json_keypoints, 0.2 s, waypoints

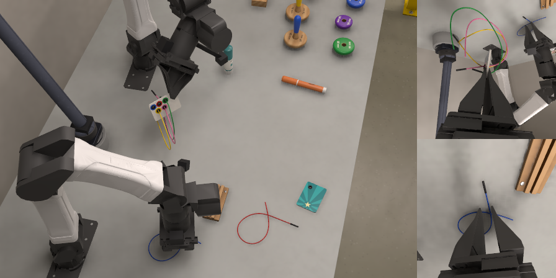R 287 -176 23, -1 0 -100, 96 26 -1, 18. L 226 56 197, -37 -63 -68, 65 -70 29, 2. Camera 544 -771 1278, -16 55 -82, 97 23 -4
{"right": {"points": [287.6, -176.2, 142.9, 268.4, -180.8, 23.0, 305.1, -170.8, 22.8]}, "left": {"points": [270.5, 131.7, 278.7, 233.4, 48.4, 199.9, 218.8, 64.0, 193.4]}}

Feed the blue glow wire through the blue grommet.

{"right": {"points": [289.0, -176.3, 133.1, 269.9, -180.9, 13.2, 306.5, -170.9, 13.0]}, "left": {"points": [270.4, 131.7, 278.7, 232.6, 49.2, 199.6, 219.5, 63.2, 193.8]}}
